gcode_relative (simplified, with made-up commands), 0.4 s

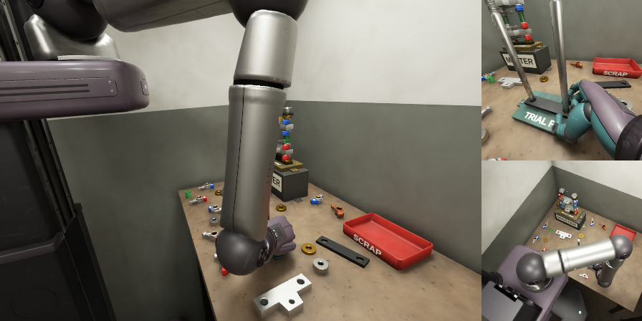R 376 -87 17, 6 69 -72, 99 5 13, 13, tips 18 26 108, 17 64 109, 6 46 62, -10 43 56, -22 42 51. Base. Camera 165 -512 372, 33 89 -30, 93 -36 -6

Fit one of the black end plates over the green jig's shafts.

G91 G1 X0.0 Y0.0 Z-0.4 A0.4 B0.0 C-0.1 S22.0
M100 (thumb) -0.9 -20.2 5.6
M100 (index) -4.5 22.9 6.9
M100 (middle) 0.0 0.3 1.5
